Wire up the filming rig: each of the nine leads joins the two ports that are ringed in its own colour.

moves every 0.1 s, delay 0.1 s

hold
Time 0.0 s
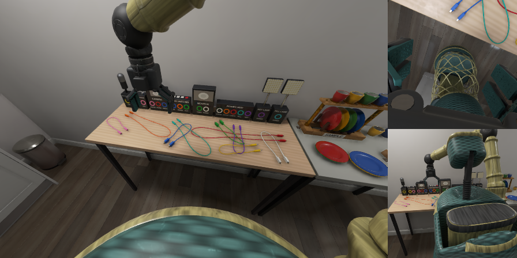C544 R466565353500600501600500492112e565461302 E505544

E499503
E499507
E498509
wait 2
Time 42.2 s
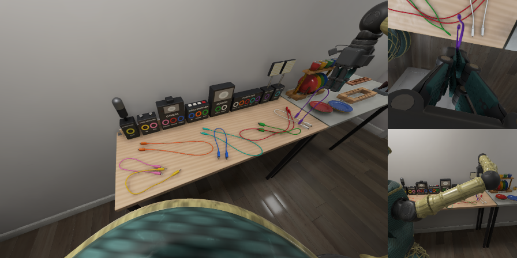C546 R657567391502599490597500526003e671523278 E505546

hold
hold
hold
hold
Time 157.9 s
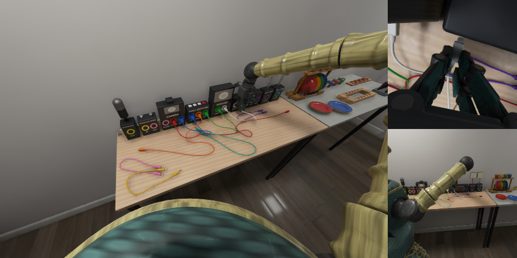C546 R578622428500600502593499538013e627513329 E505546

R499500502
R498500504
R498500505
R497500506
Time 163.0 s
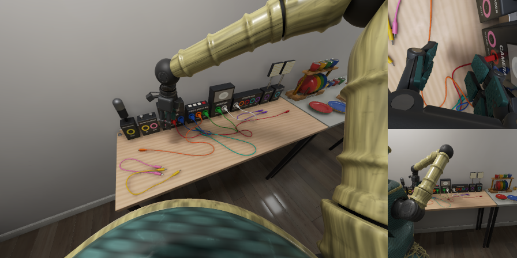C546 R469600369486599503517499598056e584493336 E505546

R452517477500487502500e462513517
R458525480500490502500e462514515
R466531484500493501500e465515514
R474534487500495501500e469516513
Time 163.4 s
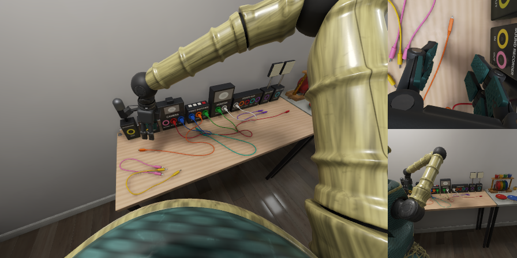C546 R449609359484599500500500600056e567498343 E505546

R483534492500497501500e477515510
R490531496e483513508
R495524498
R498517500
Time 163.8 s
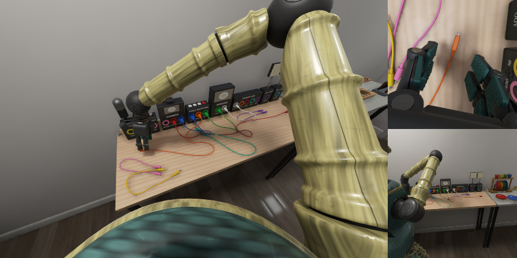C546 R442624356483599499495500600056e555505348 E505546

R499511499
R500506500
hold
hold
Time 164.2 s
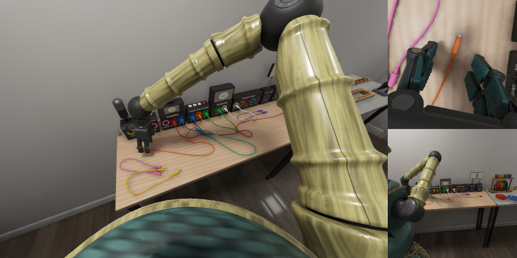C546 R442628356483599500496500600056e553507349 E505546

hold
R500503500500499500460
R499506500500499500460
R498508500500500500460
R498510500
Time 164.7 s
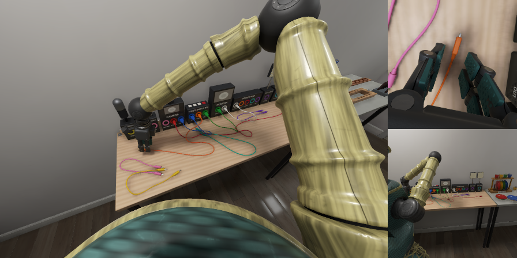C546 R441630356483599499495500600022e552508349 E505546

R498511500
R498511500e495508504
R498509500
R498507499
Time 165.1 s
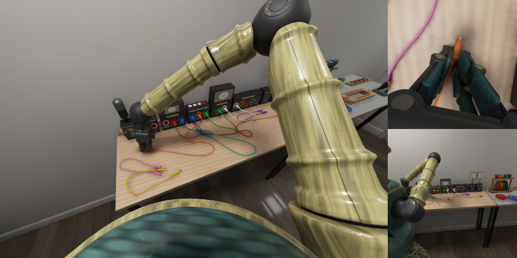C546 R441634356483599500495500600014e550510351 E505546

R499504499
hold
hold
R500500500500500500486
hold
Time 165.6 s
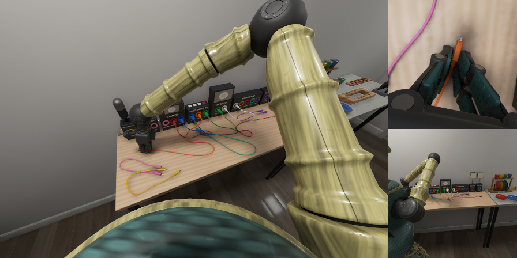C546 R440636356483599500495500600014e549511351 E505546

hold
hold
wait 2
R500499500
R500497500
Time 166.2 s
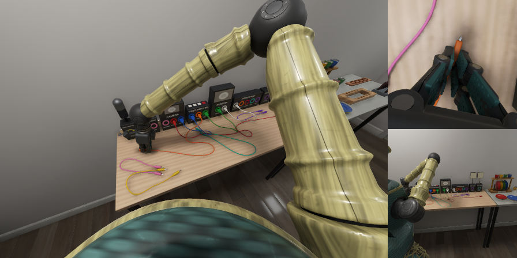C546 R440636356483599500495500600008e549511351 E505546

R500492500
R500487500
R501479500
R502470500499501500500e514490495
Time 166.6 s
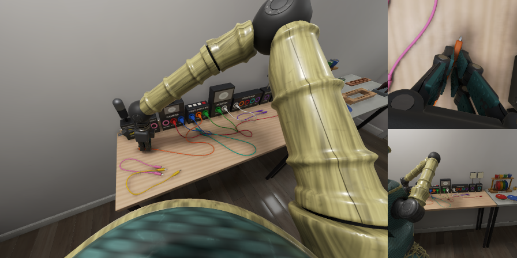C546 R440632356483599500495500600008e550509350 E505546

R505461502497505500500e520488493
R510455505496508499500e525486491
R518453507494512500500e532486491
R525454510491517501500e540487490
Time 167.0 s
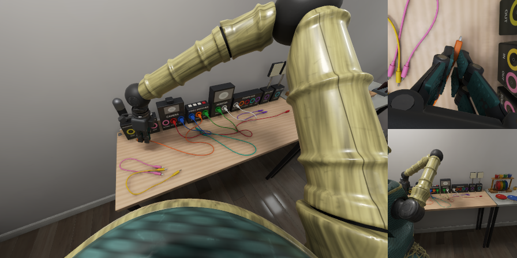C546 R444614357483599497504504600009e558503347 E505546

R535461514488523502500e548493491
R543469518486527503500e555499490
R550478522485531505500e562504489
R556486524484533506500e569509487
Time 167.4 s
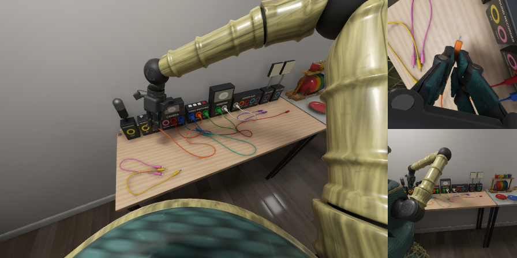C546 R460598364476596487539522589008e579499342 E505546

R559493525485533509500e572514483
R559498526486533511500e573518479
R561499527488531512500e575524475
R561500527489527513500e573530473
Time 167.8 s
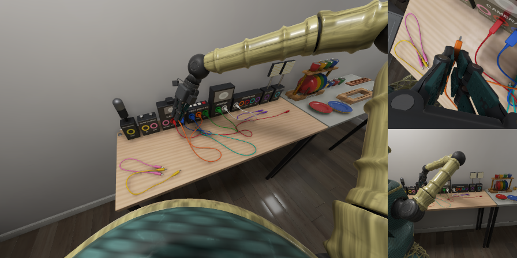C546 R486595375454587484571547553008e610505335 E505546

R561501527491522515500e570538472
R561502528492517515500e566544471
R562502529493511515500e558551473
R562502529494507516500e550555475
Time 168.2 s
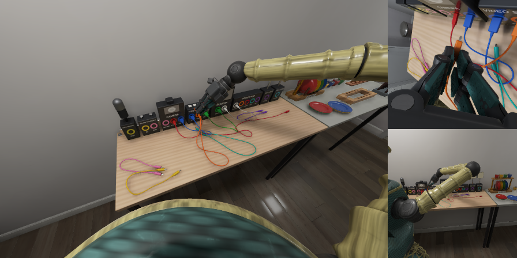C546 R513596387432573490570568523008e641521323 E505546

R562501529494503517500e541554478
R562501529495500517500e532551482
R562502530495499517500e523546487
R562502531495499517500e515540492
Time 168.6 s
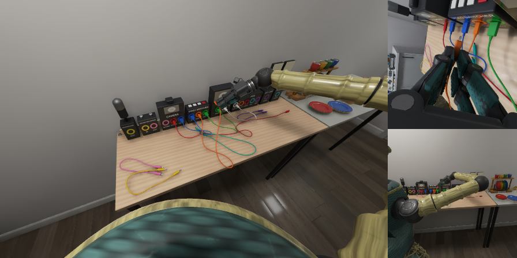C546 R540596400416552488551585514008e659544313 E505546

R560503530495498517500e508536498
R559503530496498517500e502531504
R556505529496498516500e497528509
R552509527496498515500e493530514
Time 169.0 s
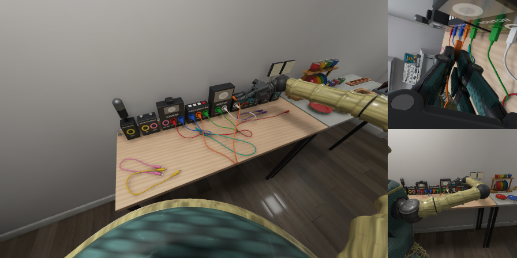C546 R568597413406528483527596508008e664560311 E505546

R546515524496498513500
R539522521497499511500
R528529517498499509500
R519533514498499507500
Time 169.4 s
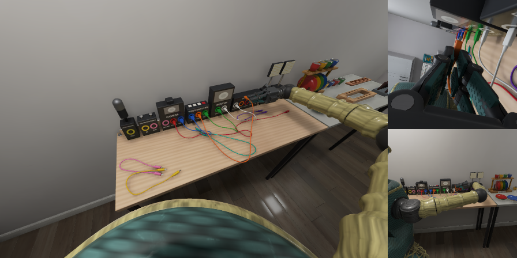C546 R588606423402510481509600503008e660572317 E505546

R510534511498499504500
R503533509499499502500
R497527509
R494521509
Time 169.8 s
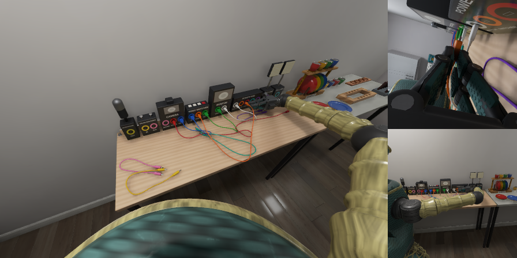C546 R593621428402503479503600501008e654582324 E505546

R494514508
R495508507
R496503505
R497501504
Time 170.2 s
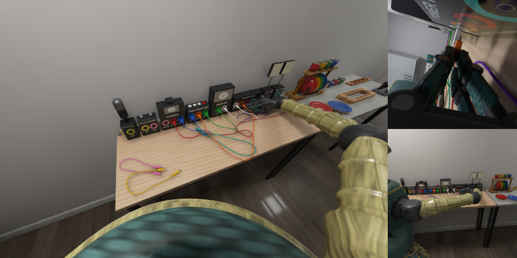C546 R592626431402503479503600501008e649586329 E505546

R498500502
R498499501
hold
hold
hold
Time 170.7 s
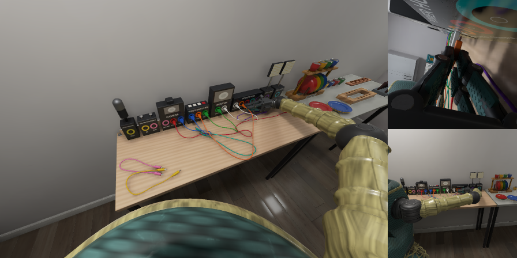C546 R591626432402504479504600501008e648586330 E505546

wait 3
R499499501
R499499502
R499499503
R498499503
R497499504
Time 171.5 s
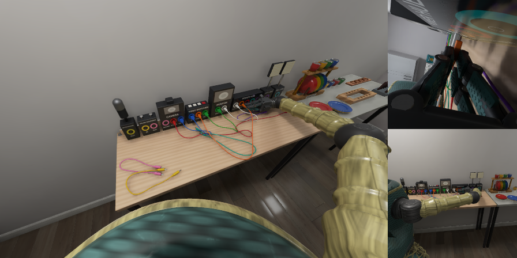C546 R591626433402504479504600501008e647586331 E505546

R497500505
R497500506
R497500506
R497500507
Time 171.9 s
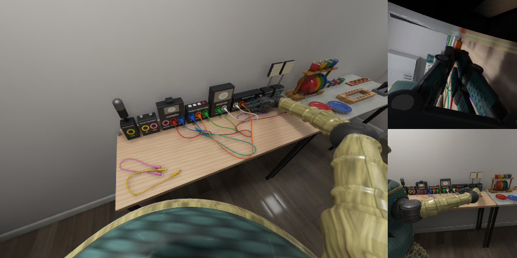C545 R590626435402504478504600501008e645587333 E505546

R496500508
R496500509
R496500509500503500500
hold
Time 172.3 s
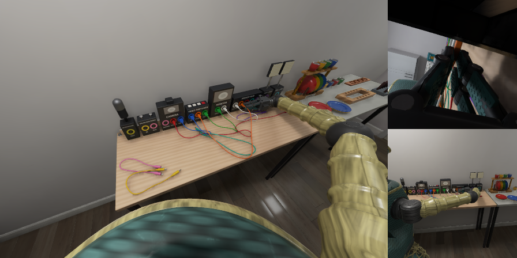C545 R590626436403504477503600501008e643587335 E505546

R497499505
R497499504
hold
R498499503
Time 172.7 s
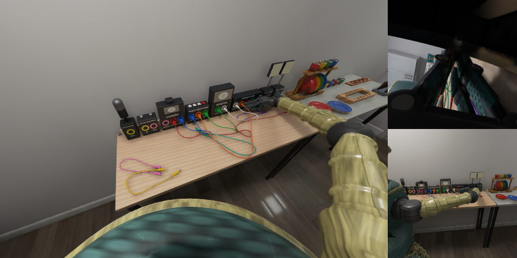C545 R590626436403503478503600501008e643587334 E505546

R498499502
R498500501
Re502504498
R499499501
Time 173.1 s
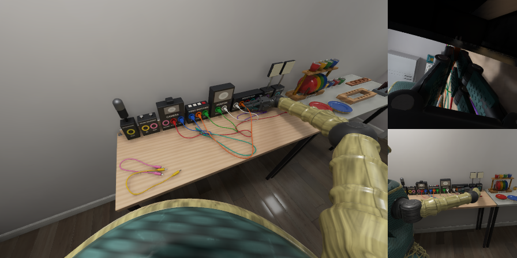C546 R590626436402503479503600501008e644587333 E505546

hold
hold
R499500501501501500515
hold
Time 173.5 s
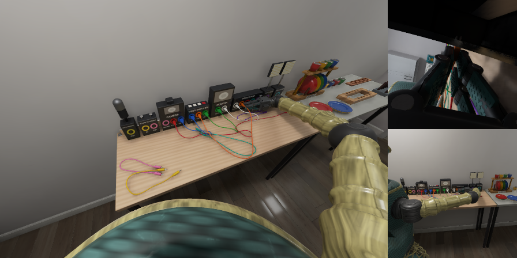C546 R590626436402504479503600501008e644588333 E505546

hold
hold
hold
R500499500
R502499500
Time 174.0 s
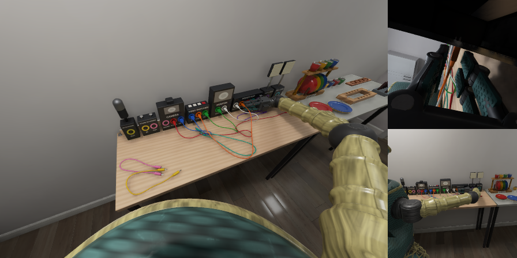C546 R590626436402504480503600501023e645588333 E505546

R504499500
R507498500
R511497500
R512492500500500500511
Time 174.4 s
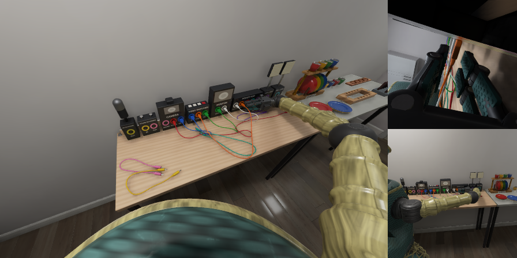C546 R592626436402504480503600501023e645588333 E505546

R512486500
R511478499500501498520
R509471499501503496500
R506465498502505494511
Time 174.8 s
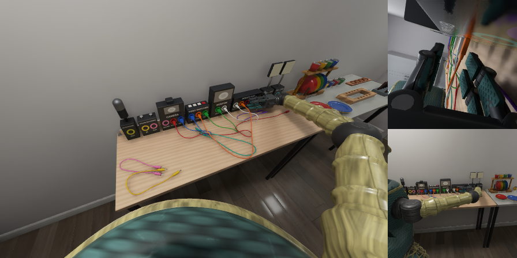C546 R598621436402505480504600501045e646585331 E505546

R502462498502508491500
R502462498502512486500
R503466497502516482500e532460459
R508473496501519479500e531462456
